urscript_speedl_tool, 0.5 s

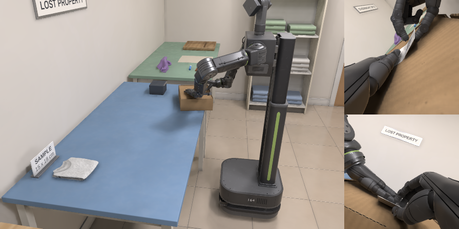R 200 724 1948, -72 62 -33, -66 -75 4, 6, tips 14 32 103, 20 51 105, 5 51 105, -8 33 56, -18 32 50. L 135 780 1899, -11 92 37, 25 38 -89, 26, tips 47 -87 62, 23 -122 80, 4 -130 84, -15 -123 81, -33 -103 72. Base. Camera 821, 0 42 91, 100 1 0

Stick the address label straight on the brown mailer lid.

speedl(in_tool([0.002, 0.009, 0.013, 0.00, -0.02, 0.03]), a=5) # right
rq_move(164) # right
set_thumb([-0.001, -0.007, -0.001]) # right
set_index([0.000, 0.000, 0.000]) # right
set_middle([0.000, 0.000, 0.000]) # right
set_ring([0.000, 0.000, 0.000]) # right
set_little([0.000, 0.000, 0.000]) # right
speedl(in_tool([-0.018, -0.001, 0.003, 0.00, 0.03, 0.04]), a=5) # left
rq_move(180) # left
set_thumb([0.000, 0.000, 0.000]) # left
set_index([0.000, 0.002, -0.002]) # left
set_middle([0.001, 0.001, 0.002]) # left
set_ring([0.000, 0.002, 0.002]) # left
set_little([0.000, 0.000, 0.000]) # left
set_base([0.000, 0.000, 0.000])
